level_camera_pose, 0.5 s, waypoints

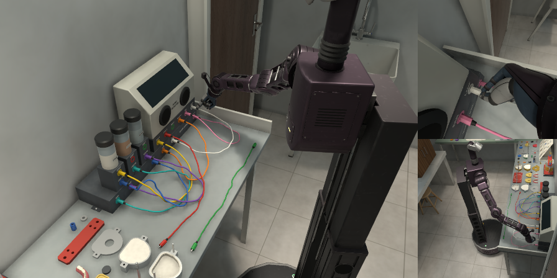R -44 901 1390, -73 67 -16, 36 57 74, 0, tips 12 31 104, 15 43 105, 6 37 56, -8 35 49, -18 34 45. Base. Camera 1012, 0 62 79, 100 0 0
R489725598427567484536557574000t500500500i500500500m500500500r500500500l500500500 B500500500

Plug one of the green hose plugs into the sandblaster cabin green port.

R505712594432571483530548582010t500492501i498513500m500500503r500499503l500499503
